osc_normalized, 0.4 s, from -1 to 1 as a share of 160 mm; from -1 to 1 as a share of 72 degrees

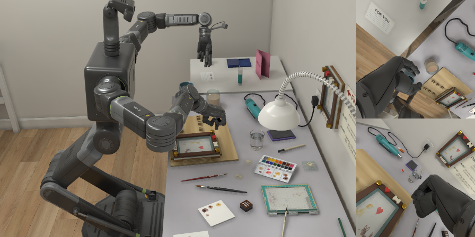R 442 -126 147, 9 3 -100, 94 34 10, 0, tips 21 44 80, 17 48 125, 6 44 75, -10 40 66, -22 39 60. L 421 401 202, -9 -88 -47, -5 -46 88, 23, tips 15 -27 124, 24 -66 125, 6 -66 125, -10 -40 66, -21 -39 59. Base. Camera 380 -1607 1117, -5 85 -53, 100 3 -5

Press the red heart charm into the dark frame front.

[-0.002, 0.000, 0.100, -0.021, 0.050, -0.001, 1.00, 0.000, 0.000, 0.000, 0.000, 0.000, 0.000, 0.000, 0.000, 0.000, 0.000, 0.000, 0.000, 0.000, 0.000, 0.000, 0.000, 0.000, 0.000, 0.000, 0.000, 0.000, 0.51, 0.000, 0.000, 0.000, 0.000, 0.000, 0.000, 0.000, 0.000, 0.000, 0.000, 0.000, 0.000, 0.000, 0.000, 0.000, 0.000, 0.000, 0.000]
